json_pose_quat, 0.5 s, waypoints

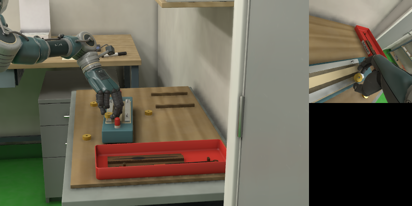R 439 -284 81, 0 -1 -100, 64 -77 0, 36, tips 14 22 125, 23 75 125, 6 72 125, -10 41 64, -22 40 57. Base. Camera 415 -1785 623, 10 94 -32, 99 -11 0
{"arm": {"position": [0.439, -0.284, 0.081], "rotation": [0.003, 0.940, 0.341, -0.004], "gripper": 0.036, "thumb": [0.014, 0.022, 0.125], "index": [0.023, 0.075, 0.125], "middle": [0.006, 0.072, 0.125], "ring": [-0.010, 0.041, 0.064], "little": [-0.022, 0.040, 0.057]}, "base": [0.000, 0.000, 0.000]}

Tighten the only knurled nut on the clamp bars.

{"arm": {"position": [0.437, -0.285, 0.080], "rotation": [0.001, 0.648, 0.762, -0.007], "gripper": 0.035, "index": [0.024, 0.072, 0.125], "middle": [0.006, 0.071, 0.125], "ring": [-0.010, 0.041, 0.066], "little": [-0.021, 0.039, 0.060]}}
